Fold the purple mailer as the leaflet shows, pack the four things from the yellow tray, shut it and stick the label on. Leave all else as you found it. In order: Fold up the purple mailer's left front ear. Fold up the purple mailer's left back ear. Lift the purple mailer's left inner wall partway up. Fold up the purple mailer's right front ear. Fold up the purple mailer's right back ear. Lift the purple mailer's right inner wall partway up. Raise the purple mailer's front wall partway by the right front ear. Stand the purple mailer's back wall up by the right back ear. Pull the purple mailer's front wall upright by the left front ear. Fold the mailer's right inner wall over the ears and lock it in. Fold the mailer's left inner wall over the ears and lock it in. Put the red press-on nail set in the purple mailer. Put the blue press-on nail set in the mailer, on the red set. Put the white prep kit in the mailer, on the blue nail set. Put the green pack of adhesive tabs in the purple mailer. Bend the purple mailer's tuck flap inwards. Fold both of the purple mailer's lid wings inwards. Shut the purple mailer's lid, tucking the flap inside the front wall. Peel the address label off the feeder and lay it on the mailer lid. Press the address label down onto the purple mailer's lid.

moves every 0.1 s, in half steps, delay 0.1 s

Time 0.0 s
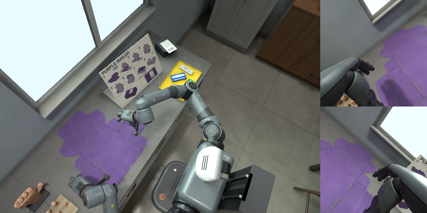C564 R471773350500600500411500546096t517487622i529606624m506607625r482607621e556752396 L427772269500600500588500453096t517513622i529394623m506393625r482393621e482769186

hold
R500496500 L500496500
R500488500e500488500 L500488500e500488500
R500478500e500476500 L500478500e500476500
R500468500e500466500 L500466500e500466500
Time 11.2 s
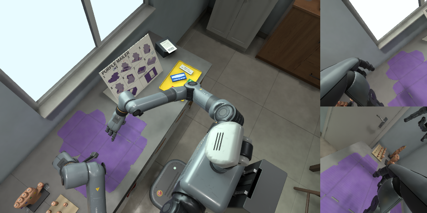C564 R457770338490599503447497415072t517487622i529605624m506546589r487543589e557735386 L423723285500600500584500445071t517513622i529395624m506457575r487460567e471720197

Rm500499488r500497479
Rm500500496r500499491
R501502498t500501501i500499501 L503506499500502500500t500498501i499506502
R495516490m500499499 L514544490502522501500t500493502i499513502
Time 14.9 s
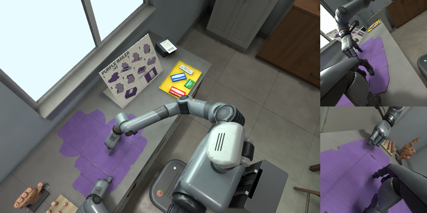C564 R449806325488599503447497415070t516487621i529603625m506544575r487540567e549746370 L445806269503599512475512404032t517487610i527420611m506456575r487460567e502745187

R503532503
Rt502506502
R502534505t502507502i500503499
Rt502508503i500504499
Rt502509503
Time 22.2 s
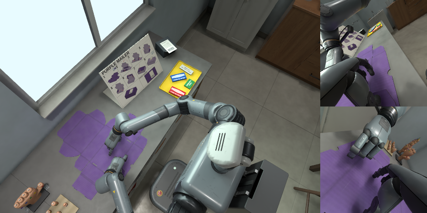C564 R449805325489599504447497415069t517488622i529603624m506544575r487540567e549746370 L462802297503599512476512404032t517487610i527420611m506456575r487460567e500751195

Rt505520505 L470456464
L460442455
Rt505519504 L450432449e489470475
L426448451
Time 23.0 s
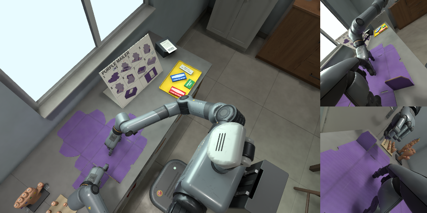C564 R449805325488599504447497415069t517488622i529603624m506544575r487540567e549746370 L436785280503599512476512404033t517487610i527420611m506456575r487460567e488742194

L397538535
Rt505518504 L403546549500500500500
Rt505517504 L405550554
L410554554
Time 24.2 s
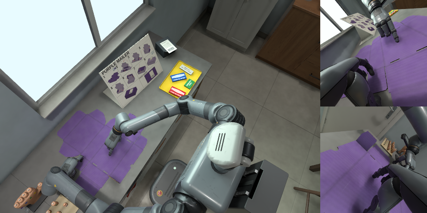C564 R449805325488599503447497415069t517488622i529602624m506544575r487540567e549746370 L400806296503599512476512404033t517487610i527420611m506456575r487460567e467739234

L496506501
L496514505
L497522508501502498500
L499520510
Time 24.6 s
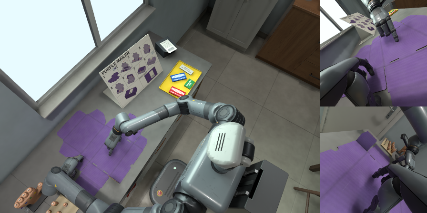C564 R449805325488599503447497415069t517488622i529602624m506544575r487540567e549746370 L401807297503599512476512404033t517487610i527420611m506456575r487460567e467739236

L501516509t499500500
L504512512
L506510515
L504510514t500500501
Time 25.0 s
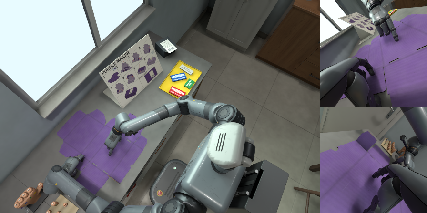C564 R449805325488599503447497415069t517487622i529602624m506544575r487540567e549746370 L401808298503599512476512404032t517487609i527420611m506456575r487460567e467739236

L504510512
L503510510
L502510511t501500501
Rt505516504 L502510511501500498500t501499501
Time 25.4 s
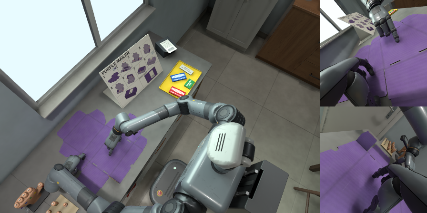C564 R449805325488599503447497415069t517487622i529602624m506544575r487540567e549746370 L402808300503599511476512404033t516488609i527420611m506456575r487460567e468740236

hold
Lt502498501
hold
Lt502497500
L503510510
L504506512t503496500
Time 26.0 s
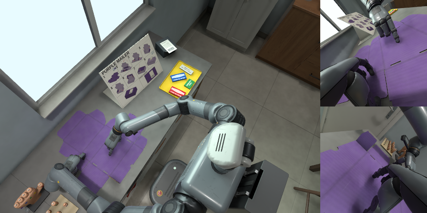C564 R449805325488599503447497415069t517487622i529602624m506544575r487540567e549746370 L402807300502599511475511404034t516489610i527420611m506456575r487460567e468740236

L504496512
L504486514t504495499
L507476517t504494498
R504534506t504515504 L509470522
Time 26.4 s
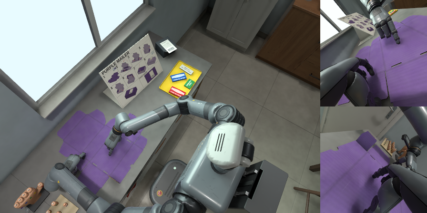C564 R449805325488599503447497415069t517487622i529602625m506544575r487540567e549746370 L403805300503599511475511404035t516490611i527420611m506456575r487460567e468740233

L512470527t504493497
L514474528t505492496
L513480523
L508490520t504494498
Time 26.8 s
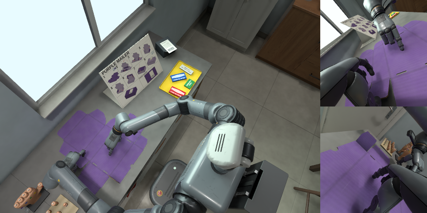C564 R449805325488599503447496415068t517488622i529601625m506544575r487540567e549746370 L405797303502599511475512404031t517486609i527420611m506456575r487460567e468740231

L504500514
Lt503498500
Lt502498501
R502536505 Lt502499501
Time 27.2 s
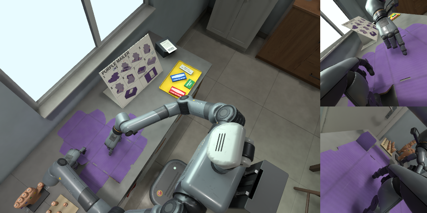C564 R449805325488599503447496415068t517488622i529601625m506544575r487540567e549746370 L406795305503599511475512404029t519484608i527420611m506456575r487460567e468740231

L501510503t501499502
Lt501500502
L499512502t501500502
Rt503514503 Lt502499502
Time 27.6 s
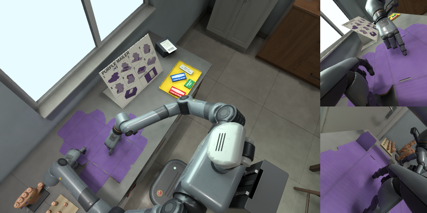C564 R449805325488599503447496415068t517488622i529601625m506544575r487540567e549746370 L406795305503599512475512404031t518486609i527420611m506456575r487460567e468740231

Lt502499502
hold
hold
Rt503514503 L495520496
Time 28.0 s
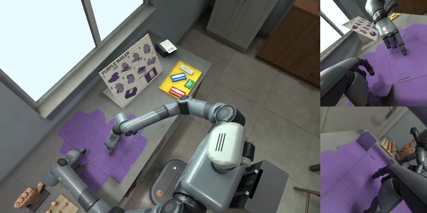C564 R449805325488599503447496415068t517487622i529601625m506544575r487540567e549746370 L406795305503599512475512404033t517488610i527420611m506456575r487460567e468740231

L487530487503498497500t502497500
L484534480
R504536506 L482534479501500498500t502496500
Rt502513503 L484538480
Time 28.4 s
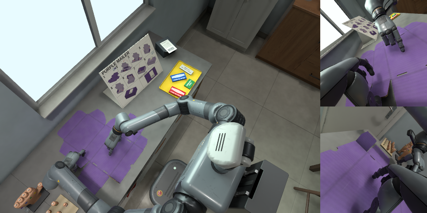C564 R449805325488599503447496415068t517487622i529601625m506544575r487540567e549746370 L404800301504599513476513404032t518487610i527420611m506456575r487460567e468740232

L484542484t501499499
L490538492t499501499
L497528503t498502499
L504518514
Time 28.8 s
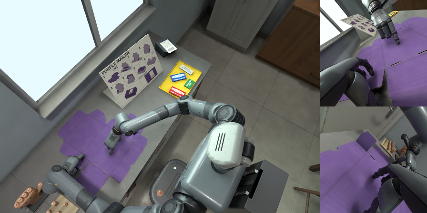C564 R449805325488599503447496416068t517487622i529601625m506544575r487540567e549746370 L402807298504599513476513404030t519485610i527420611m506456575r487460567e467740236

L507508522
L508500520t500501500
Rt502512503 L505490516
L504474514
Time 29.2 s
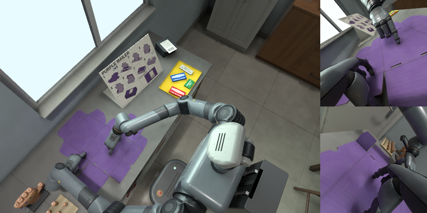C564 R449805325488599503447496416068t517487622i529601625m506544575r487540567e549746370 L404807302504599513476513404032t517487609i527420611m506456575r487460567e469741235

L505462516
L510460527
Rt502512503 L517462537
L524470546
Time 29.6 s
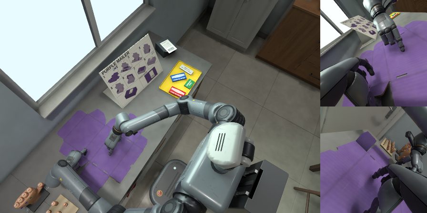C564 R449805325488599503447496416068t517487622i528600625m506544575r487540567e549746370 L407798307504599513476513404032t517487610i527420611m506456575r487460567e470742232

Rt502512503 L526482553
L527500556
Rt502511503 L527514556
L524526546
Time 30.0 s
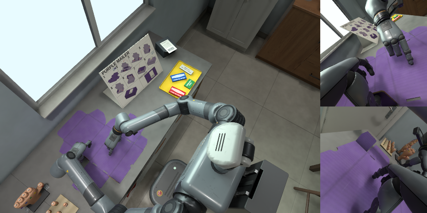C564 R449805325488599503446496416068t517487622i528600625m506544575r487540567e549746370 L414795318504599513476513404033t517487610i527420611m506456575r487460567e471744235

L519532538t500499500
L513540530
L509542522
Rt502510503 L504536514
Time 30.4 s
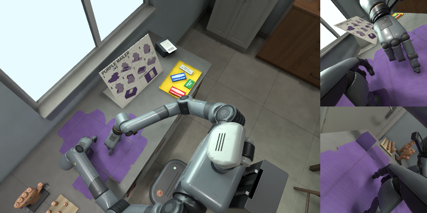C564 R449805325488599503446496416068t517487622i528600625m506544575r487540567e549746370 L418801325504599513476513404032t517487610i527420611m506456575r487460567e473746239

L501530509
hold
hold
hold
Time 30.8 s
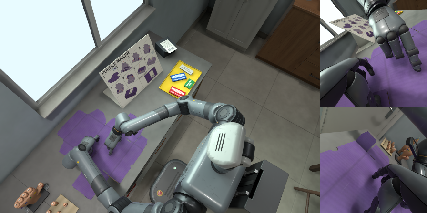C564 R449805325488599503446496416068t517487622i528600625m506544575r487540567e549746370 L419805326504599513476513404031t517486609i527420611m506456575r487460567e473746241

L491488495498500499500t499501501
L486468485
Rt502509502 L475458473
L470456463
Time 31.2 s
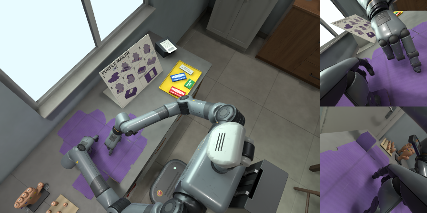C564 R449805325488599503447496416068t517487622i528600625m506544575r487540567e549746370 L418800324503599512476512404032t517487610i527420611m506456575r487460567e472745237

L463442447500502500500e480476459
L462430432500508500500t501500500
L470448409500516500500
L480476392499526497500
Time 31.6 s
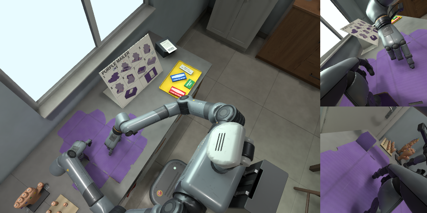C564 R449805325488599503447496416069t517487621i528600625m506544575r487540567e549746370 L411786311503599512472512405032t517487610i527420611m506456575r487460567e469740227

Rt502508502 L483498382499532497500
L486508381499530496500
L495530384498516493500
L501550392497502490500
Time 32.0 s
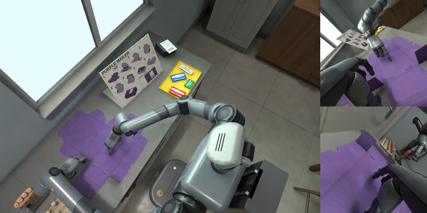C564 R449805325488599503447496416069t517487621i528600625m506544575r487540567e549746370 L409785285506599511453512412032t517487610i527420611m506456575r487460567e469737218

Rt502507501 L505572405495488490500
L506584422493480489500
L503582453494484492500
Rt502506501 L499566483
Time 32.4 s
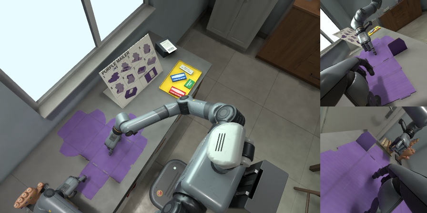C564 R449805325488599503446497416069t517487621i528601625m506544575r487540567e549746370 L411800266512599508463512408032t517487610i527420611m506456575r487460567e473740212

Rt502507501 L498540499
Rt502506501
hold
L496504501
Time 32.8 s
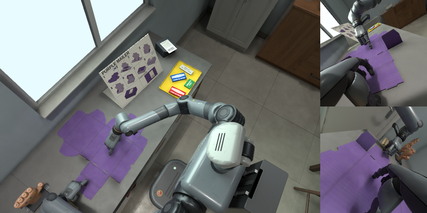C564 R449805325489599503447497416069t517487621i529601625m506544575r487540567e549746370 L412807265513599508464512408032t517487610i527420611m506456575r487460567e473741214

hold
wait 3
L495506502
L496514505
L497518508
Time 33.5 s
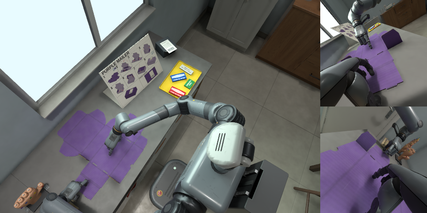C564 R449805325488599503447497416069t517487621i529601625m506544575r487540567e549746370 L412808265513599508464512408032t517487610i527420611m506456575r487460567e473741214

L499514508
L502512511t499500500
L504510514
L506508515
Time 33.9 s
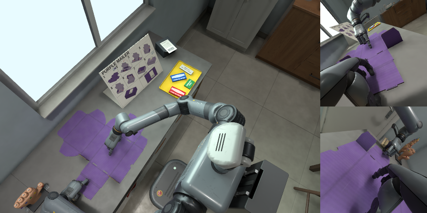C564 R449805325488599503447497416069t517487621i529601625m506544575r487540567e549746370 L412808266512599508464512408032t517487609i527420611m506456575r487460567e474742214

L504508514
L502508511
L502508511
hold
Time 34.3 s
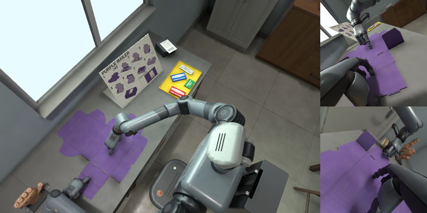C564 R449805325488599503447497416069t517487621i528601625m506544575r487540567e549746370 L414808268512599507464511408033t517488610i527420611m506456575r487460567e475742214

L501510509
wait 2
L500510506t501498500
hold
L502510511
L504508512503500497500
L504502512t501497500
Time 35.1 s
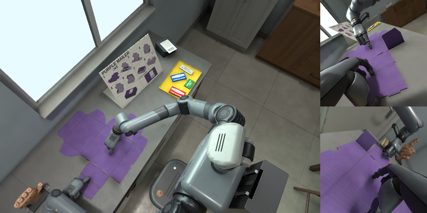C564 R449805325488599503447497416069t517487621i528600625m506544575r487540567e549746370 L414808268512599508464512408034t516489610i527420611m506456575r487460567e475743214

L502496511
L504488514t503496499
Rt501507502 L505480516t503495499
R504536506 L507474522t503494498
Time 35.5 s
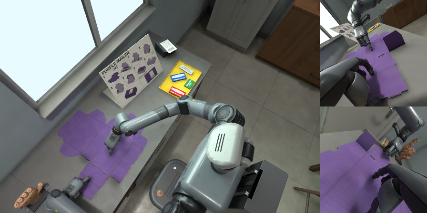C564 R449805325488599503447496415069t517486621i528600625m506544575r487540567e549746370 L414805269512599508464512408035t516490611i527420611m506456575r487460567e475742212

L511470525
Ri499489502 L514470528t503492497
L515472530
L515478530t504491497
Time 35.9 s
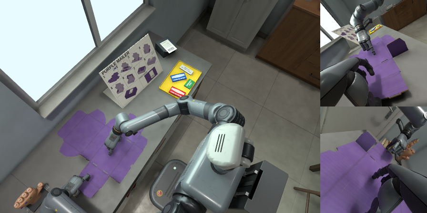C564 R449805325488599503447496416069t517486621i528599625m506544575r487540567e549746370 L416797271512599508463512408034t516489610i527420611m506456575r487460567e476741210

L512484527
R504534508 L510492520t503493498
R504536508 L506498515
hold
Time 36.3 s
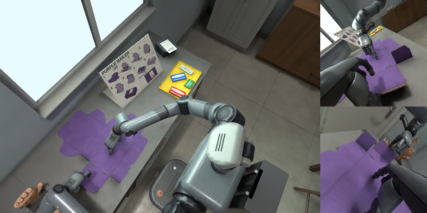C564 R449805325488599503446496416069t516487621i528600625m506544575r487540567e549746370 L418792275513599508463512408029t519484607i527420611m506456575r487460567e476741209

Lt501498501
R504536508 Lt500499501
Lt500499502
R504536506 L499508502t499499502
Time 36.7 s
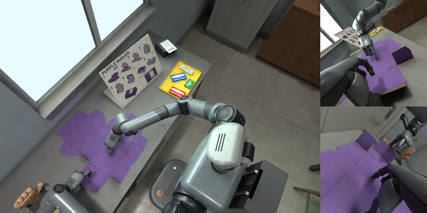C564 R449805325488599503446496416068t516487621i528600625m506544575r487540567e549746370 L418792275513599509463513408030t519485608i527420611m506456575r487460567e476741209

Lt499499502
Lt500499502
L497508503
Rt502506501 L491516495500500500500
